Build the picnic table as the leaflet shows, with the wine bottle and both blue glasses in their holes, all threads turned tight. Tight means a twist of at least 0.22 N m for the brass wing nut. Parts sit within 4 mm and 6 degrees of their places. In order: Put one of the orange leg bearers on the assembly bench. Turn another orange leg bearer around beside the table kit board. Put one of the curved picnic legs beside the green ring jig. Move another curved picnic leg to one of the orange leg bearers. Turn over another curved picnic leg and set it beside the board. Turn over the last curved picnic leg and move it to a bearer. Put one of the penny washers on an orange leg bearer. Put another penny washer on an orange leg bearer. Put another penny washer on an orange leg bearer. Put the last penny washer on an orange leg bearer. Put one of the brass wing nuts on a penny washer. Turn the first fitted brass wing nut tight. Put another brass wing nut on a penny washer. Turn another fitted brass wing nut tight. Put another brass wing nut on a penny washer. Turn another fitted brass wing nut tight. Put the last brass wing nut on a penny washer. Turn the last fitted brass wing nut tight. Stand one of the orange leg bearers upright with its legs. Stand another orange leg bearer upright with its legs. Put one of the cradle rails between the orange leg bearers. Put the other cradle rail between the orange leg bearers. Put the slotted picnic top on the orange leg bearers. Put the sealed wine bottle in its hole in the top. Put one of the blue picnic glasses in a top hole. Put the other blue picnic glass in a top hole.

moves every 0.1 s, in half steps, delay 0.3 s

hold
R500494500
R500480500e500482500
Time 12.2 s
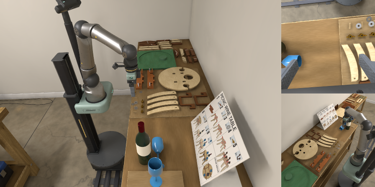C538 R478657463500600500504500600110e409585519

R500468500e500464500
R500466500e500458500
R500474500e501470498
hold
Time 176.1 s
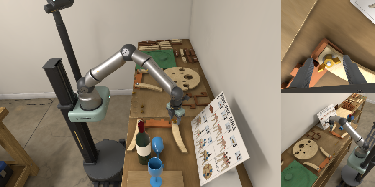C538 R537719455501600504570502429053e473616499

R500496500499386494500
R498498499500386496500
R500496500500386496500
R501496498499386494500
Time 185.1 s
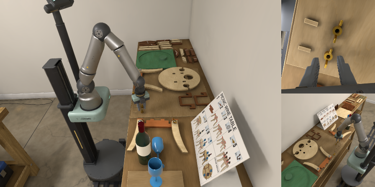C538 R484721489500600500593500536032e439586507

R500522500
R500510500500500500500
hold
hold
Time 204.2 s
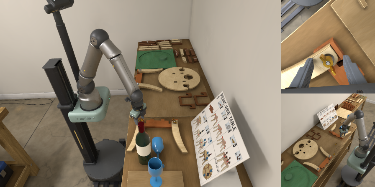C538 R481719459501600509549491587053e438588485

R500500500499390487500
R500500500499390490500
R500500500499390490500
R500500500499390490500
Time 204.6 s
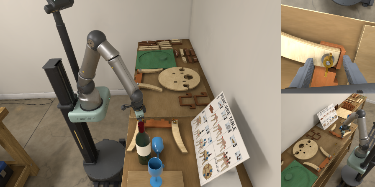C538 R481719459502600510467491594053e435587480

R500500500499398490500
R500500500499438494500
R500500500499478497500
hold
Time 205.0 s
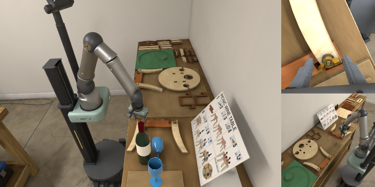C538 R481719459501599510407497537053e432588474

hold
R500498500500502500460
R497498501500504500460
R497500501498502499460
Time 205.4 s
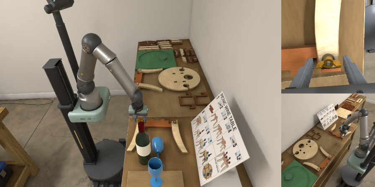C538 R481719459501599510400500509053e431588472

R500500500500508500490
R500500500502548504490
R500500500502590508490
R503500499501606510500
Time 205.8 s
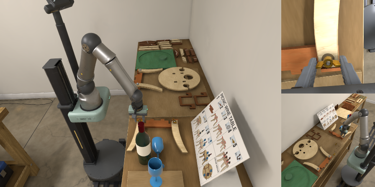C538 R481719459501600510401500511041e431587473

R503500499501610510500
R503500499501610510500
R501500498502610511500
R501500498502610511500
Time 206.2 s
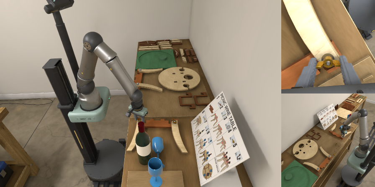C538 R481719459502600510422495562041e433587476

R502500501502610511500
R502500501502610511500e518502531
R502500501502610511500
R502500501502610508500
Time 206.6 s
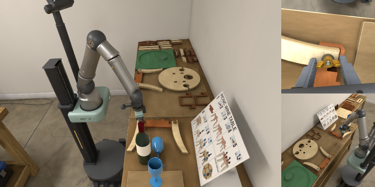C538 R482719459502600509495491599041e436587482

R501500498502610508500
R501500498503610509500
R502500501503610509500
R503500499502610508500
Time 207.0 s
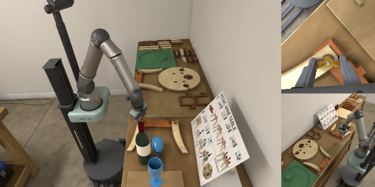C538 R482719459502600509572493569041e440588488

R503500499502610508500
R503500499502610508500
R503500499501610510500
R502500501501610510500
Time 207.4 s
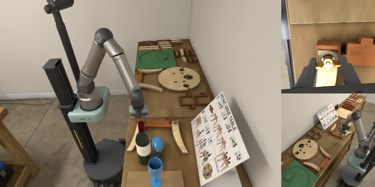C538 R482719459501600509600500492041e444589494

R500500500501610510500e525516540
R500500500501610510500
R500500500501610510500
R501500498502610511500
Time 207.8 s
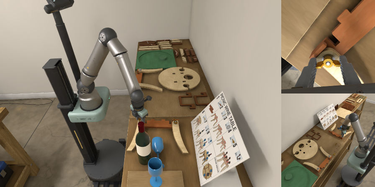C538 R482719459501600510568506427041e448592501

R503502499501602510500
R502500501501562506500
hold
R498500499500504500500
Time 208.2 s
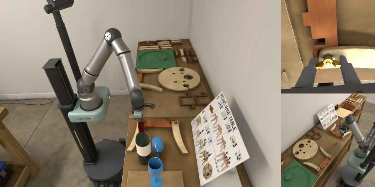C538 R482719459501600510480510403041e453596509

hold
hold
R500500500500500500512
hold
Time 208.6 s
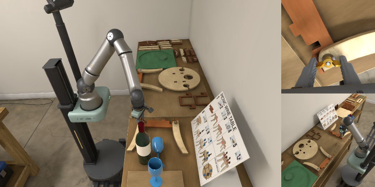C538 R483719459502600509453509412041e455598512

hold
hold
hold
hold
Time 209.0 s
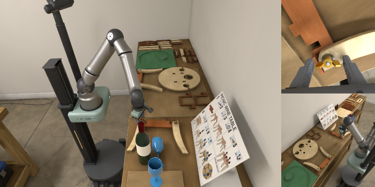C538 R483719459502600509453509412053e455598512

R500500500500492500500
R500500500500452496500
R500500500498410492500
R498500499498394489500
R500500500499390490500
R500500500499390490500
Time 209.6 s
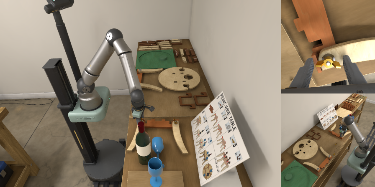C538 R483720459501600510468510406053e454597510

R500500500498390489500
R500500500498390489500
R500500500499390490500
R501498498499390490500
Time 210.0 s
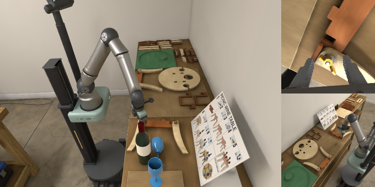C538 R483720459501600510557507418053e449593502

R500500500499390490500
R500500500499390490500
R500500500499390490500
R500500500499390490500
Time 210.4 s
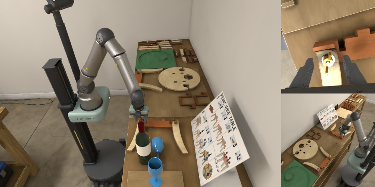C538 R483720459501600510598501479053e445590495

R500500500499390490500
R500500500498390489500
R500500500498392489500
R499500502499392490500e489498481
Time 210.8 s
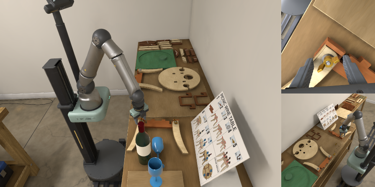C538 R483720459501600510574493567053e441589488

R500500500499390490500
R500500500499390490500
R500500500499390490500
R500500500499390490500
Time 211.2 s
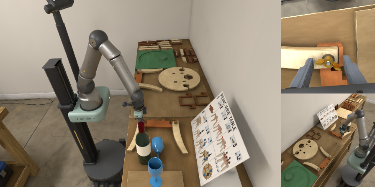C538 R483720459501600509498491600053e438588483

R500500500500390488500
R500500500500390488500
R500500500499398490500
R500500500499436494500
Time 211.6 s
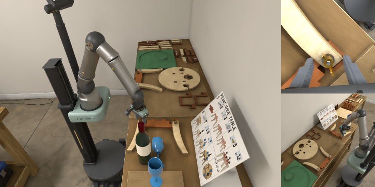C538 R483720459501600510424494564053e435588477

hold
hold
hold
R499500502501498498460
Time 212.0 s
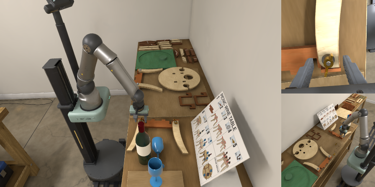C538 R483720459501600510400500509053e432588472

R499500502499496497460
R500500500498498499462
R502500501500508500500
R500500500502548504500
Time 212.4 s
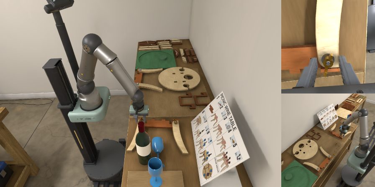C538 R483720459501599510400500509023e432588472

R500500500502590508500
R500500500501608510500
R500500500502610511500
R500500500502610511500
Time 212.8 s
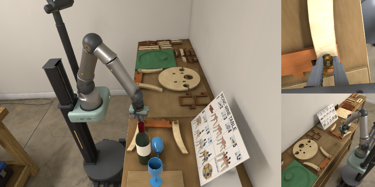C538 R483720459502599510406498533016e432588473

R500500500502610511500
R500500500502610511500
R500500500502610511500
R500500500502610511500
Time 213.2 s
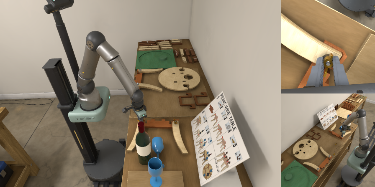C538 R483720459502600510462492592016e435588479

R500500500502612511500e522504533
R500500500502612511500
R502500501502610511500
R500500500502610511500
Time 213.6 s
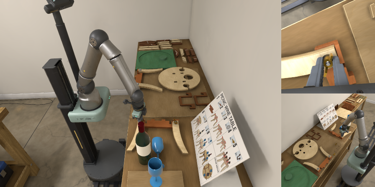C538 R482720459502600510545491589016e438588484

R500500500502610511500
R500500500501610510500
R500500500501610510500
R500500500502612511500
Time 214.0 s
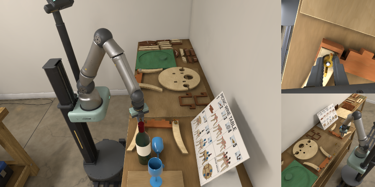C538 R483720459501600510597496525016e443589491

R500500500502612511500
R500500500502610511500
R500500500502610511500
R500500500502610511500
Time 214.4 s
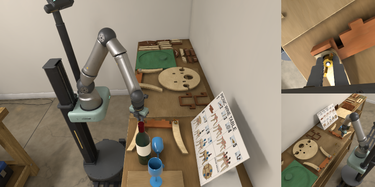C538 R483720459501600510582504444016e446591498

R500500500500610512500
R500500500501610513500
R500500500501604510500
R500500500501564506500e516518527
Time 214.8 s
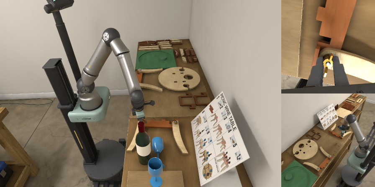C538 R483720459502599510512510401016e451594505

R500500500
R500500500500502500500
hold
R500500500500500500537
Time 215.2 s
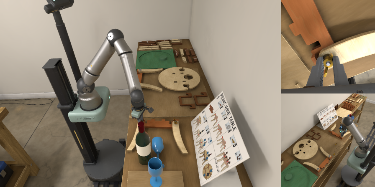C538 R483720459502599510454510412016e455598512

hold
hold
hold
hold
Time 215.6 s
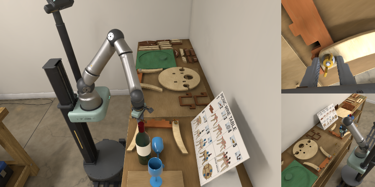C538 R483720459502599510453509412045e455598513

hold
R500500500500492500500
R500498500498452496500
R498498499498408492500
R498496499499390490500
R501496498499386490500
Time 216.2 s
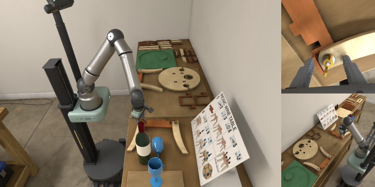C538 R483720459501599510456509411053e455598512

R500496500498386489500
R500496500499386487500
R500496500500386488500
R501498498499386490500
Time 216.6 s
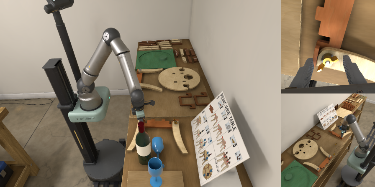C538 R483719459501600510531509405053e450593505

R500498500499386490500
R500496500499386490500
R500496500498386489500
R500496500498386489500
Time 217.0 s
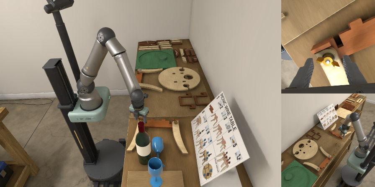C538 R483718459501600510589503454053e445590497

R498496499499386490500
R500498500499386490500
R500500500499386490500
R500500500499386490500
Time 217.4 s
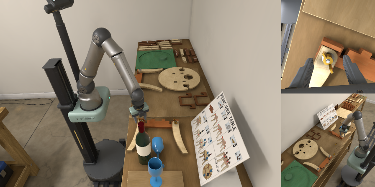C538 R483718459501600509587495548053e440588490

R500500500500386488500
R500500500499386487500
R500500500498388489500
R500500500499386490500e490500482
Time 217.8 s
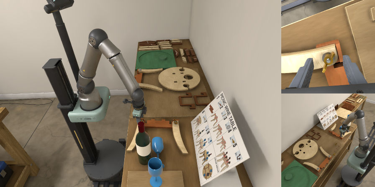C538 R483717459501600509518491598053e437587484

R500500500499386490500
R500500500498386489500
R500500500499386487500
R500500500500386488500
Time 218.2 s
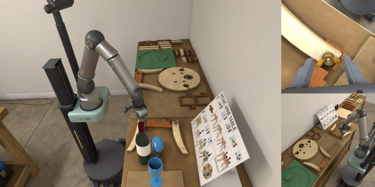C538 R483717459501600510436493576053e434587479

R500500500499388490500
R500500500499394490500
R500500500500434493500
R500500500499478497500
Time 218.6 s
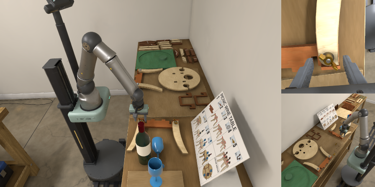C538 R483717459501600510400501499053e431587474

hold
hold
R498500499500500500460
R499500502498500499460
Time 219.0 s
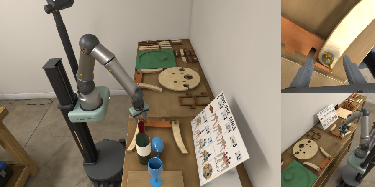C538 R483717459501599510413506450053e429587470

R499500502498500499461
R500500500500508500500
R501500498502544504500
R500500500502584508500
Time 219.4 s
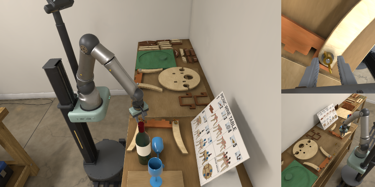C538 R483717459501600509413506450017e429587470

R500500500501600510500
R500500500501602510500
R500500500502604511500
R500500500502604511500
